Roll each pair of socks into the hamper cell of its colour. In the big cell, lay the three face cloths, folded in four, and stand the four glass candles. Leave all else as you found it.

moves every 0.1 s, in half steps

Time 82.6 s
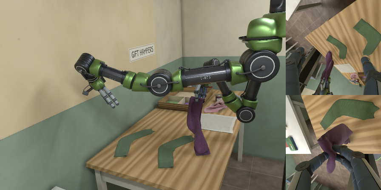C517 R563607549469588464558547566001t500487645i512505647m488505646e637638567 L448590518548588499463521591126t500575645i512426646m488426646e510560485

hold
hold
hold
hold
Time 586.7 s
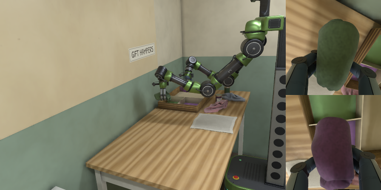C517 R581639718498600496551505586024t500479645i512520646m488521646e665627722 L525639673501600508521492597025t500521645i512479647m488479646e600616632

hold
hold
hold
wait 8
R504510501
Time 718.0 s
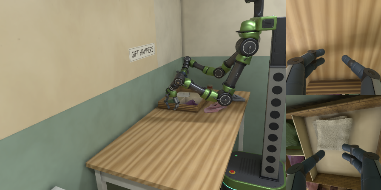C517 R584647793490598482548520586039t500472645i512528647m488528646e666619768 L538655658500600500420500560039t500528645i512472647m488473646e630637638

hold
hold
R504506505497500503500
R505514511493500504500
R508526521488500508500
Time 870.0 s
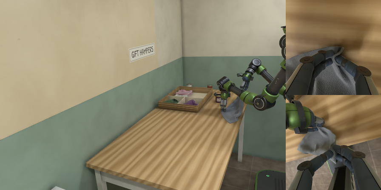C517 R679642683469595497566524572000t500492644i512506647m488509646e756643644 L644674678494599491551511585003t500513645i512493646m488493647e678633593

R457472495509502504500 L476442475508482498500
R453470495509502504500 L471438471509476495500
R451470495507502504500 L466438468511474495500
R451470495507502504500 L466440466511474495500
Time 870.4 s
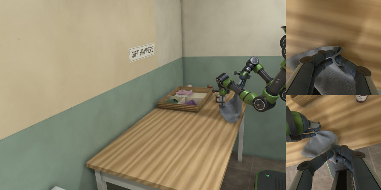C517 R672637683467594502566521572000t500492644i512506647m488509646e752643649 L639664674497600495540505591001t500512645i512493646m488493647e676634590

R451472497507500504500 L465442464509476495500
R451470497507500504500 L463442463507478496500
R453470496507500504500 L463444463508476498500
R453470495507500504500 L463448465510474499500
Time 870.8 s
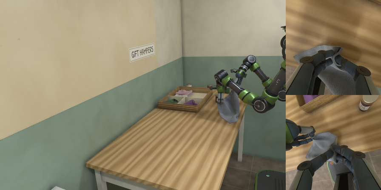C517 R664633683465594506566520573000t500492644i512506647m488509646e746643655 L633655668500600500528500596001t500512645i512493646m488493647e674634588

R451472497507500504500 L465450464510472499500
R451472497507500504500 L465450464511472501500
R451472497507500504500 L463448463511470501500
R451470497507500504500 L463448463511470501500
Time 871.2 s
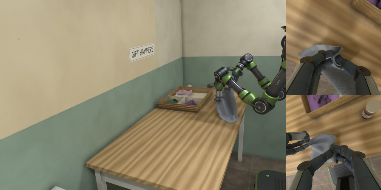C517 R656628683464593510566518573000t500492644i512506647m488509646e739643659 L627647663499600506513494599001t500511645i512494646m488493647e673635585

R453470496507500504500 L460446461511470501500
R453470496507500502500 L462446461511470501500
R453470496507500502500 L460446459511470501500
R451470497507498504500 L460446459511472501500
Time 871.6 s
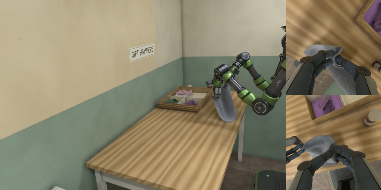C517 R648624683463592513565516574000t500492644i512506647m488509646e731641662 L620639657497599512496488599001t500511645i512494646m488493647e671635583

R451472497507498504500 L460446461511472501500
R451472497507500504500 L460446461511470501500
R451472497507500504500 L462448461513470501500
R451472497507500504500 L462448461513470501500
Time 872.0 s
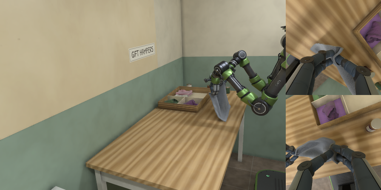C517 R640620683461590517565514575000t500492644i512506647m488509646e723639664 L613631652495598518481482596000t500511645i512494646m488493647e669635581

R453472495507500504500 L463450463511470501500
R453472496507500504500 L461450465511470501500
R451472497507498502500 L461452465509472502500
R451472497505498503500 L459452466509474504500
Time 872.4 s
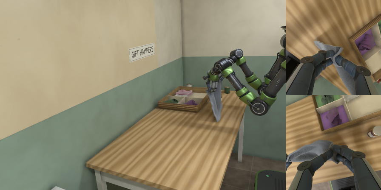C517 R632615682459589520564512576000t500492644i512506647m488509646e716637665 L607623646491597522466476591000t500511645i512494646m488494647e666634580

R451472495505498503500 L457452464507474504500
R451474495505498503500 L454452463507474504500
R451476495507498502500 L452452464507472504500
R449476498507498504500 L452454464508470506500
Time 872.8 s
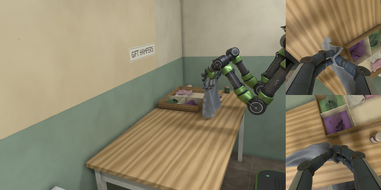C517 R624612682458588522563511577000t500492644i512506647m488509646e709633666 L599615641486596525453472584000t500511645i512494646m488494647e662633580

R449476496 L452456464508470506500
R451478497505498505500 L452456464508470506500
R460480497505498503500 L458462470507474504500
R468484497505498503500 L468470476505480505500
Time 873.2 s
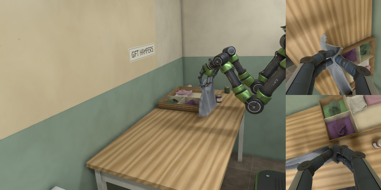C517 R616608682457587525562509578000t500492644i512506647m488509646e702630667 L591609636480594526442467574000t500511645i512494646m488494647e658631580

R481488497 L481480485
hold
L499494496500496500500
L501498498500498500500
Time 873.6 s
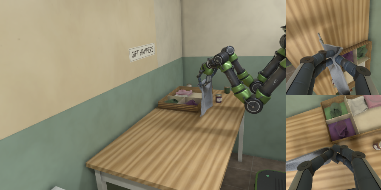C517 R614607681456586525562509578000t500492644i512506647m488509646e700629667 L589607634478594526439466572000t500511645i512494645m488494647e657630580

hold
hold
hold
L502498499
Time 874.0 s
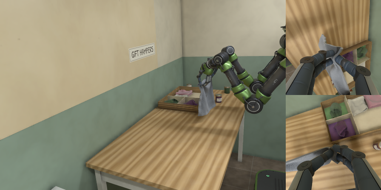C517 R614607681456586525562509578000t500492644i512506647m488509646e700629667 L589608634478594526439466572000t500511645i512494645m488494647e657630580

hold
hold
hold
hold
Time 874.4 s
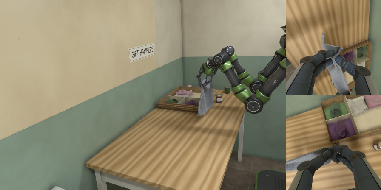C517 R614607681456586525562509578000t500492644i512506647m488509646e700629667 L589607634478594526439466572000t500511645i512494645m488494647e657630580

hold
hold
hold
hold
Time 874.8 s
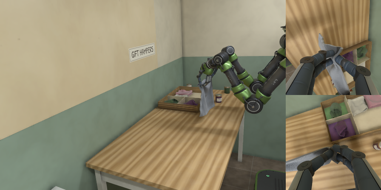C517 R614607681456586525562509578000t500492644i512506647m488509646e700629667 L589607634478594526439466572000t500511645i512494645m488494647e657630580

hold
hold
hold
hold
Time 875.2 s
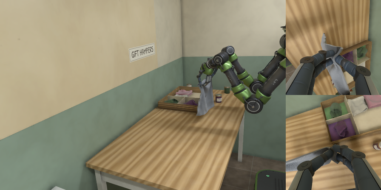C517 R614607681456586525562509578000t500492644i512506647m488509646e700629667 L589607634478594526439466572000t500511645i512494645m488494647e657630580

hold
hold
hold
hold
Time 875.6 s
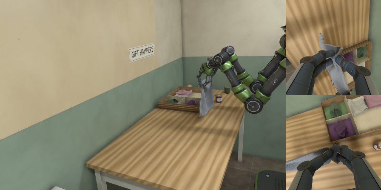C517 R614607681456586525562509578000t500492644i512506647m488509646e700629667 L589607634478594526439466572000t500511645i512494645m488494647e657630580

hold
hold
hold
hold
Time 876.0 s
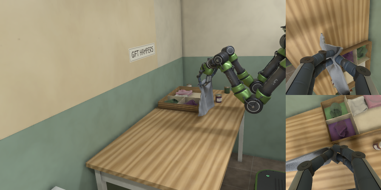C517 R614607681456586525562509578000t500492644i512506647m488509646e700629667 L589607634478594526439466572000t500511645i512494645m488494647e657630580

hold
hold
hold
hold
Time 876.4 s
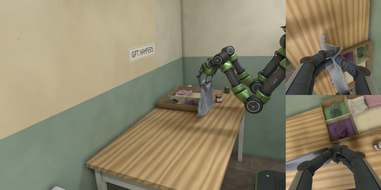C517 R614607681456586525562509578000t500492644i512506647m488509646e700629667 L589607634478594526439466572000t500511645i512494645m488494647e657630580

hold
hold
R507506496 L507504496
R513514494 L512512492
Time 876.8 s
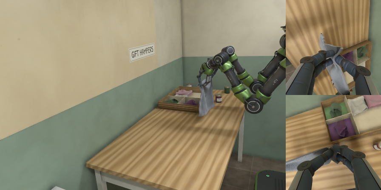C517 R614608681456586525562509578000t500492644i512506647m488509646e701629667 L590608634478594526439466572000t500511645i512494645m488494647e657630580

R520524490 L520524490
R527532486 L527532486
R531538483499498498500 L531538483
R534538482 L533538483
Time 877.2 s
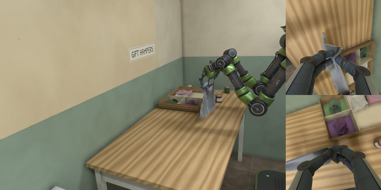C517 R618613679456586525562509578000t500492644i512506647m488509646e706632665 L593613632477594526439466572000t500511645i512494645m488494647e662633577

R534538482 L534538482499500498500
R537538483499498498500 L536538481
R537538483498498499500 L536538480498500499500
R536538481497496497500 L536538480498500499500
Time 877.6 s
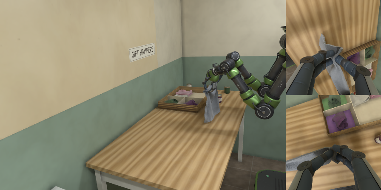C517 R623619676457587524561509579000t500492644i512506647m488509646e713636662 L599619629478594525439467572000t500511645i512494645m488494647e669637573

R536538481 L536538480
R536538481 L536538481497500497500
R538538481499498498500 L536536480
R538536481499498498500 L538536479
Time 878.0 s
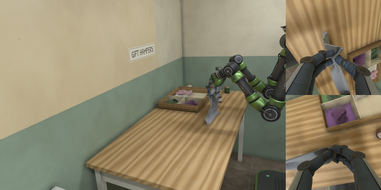C517 R629626673457588522560509580000t500492644i512506647m488509646e721639660 L604626626479595524439468572000t500511645i512494646m488494647e676640568

R538536481499496498500 L538536479498500499500
R538534481498496499500 L538534479
R540532480498496499500 L538534479498500499500
R540532480 L540534478
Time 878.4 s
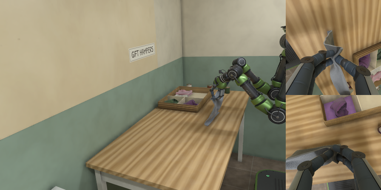C517 R635631670458588521558509581000t500492644i512506647m488509646e730641658 L610631623480595523439470573000t500511645i512494646m488494647e684642564

R540532478499498496500 L539534477498500499500
R542532478499498496500 L539532477
R542534478 L539532477498498499500
R542532478499496498500 L539532477
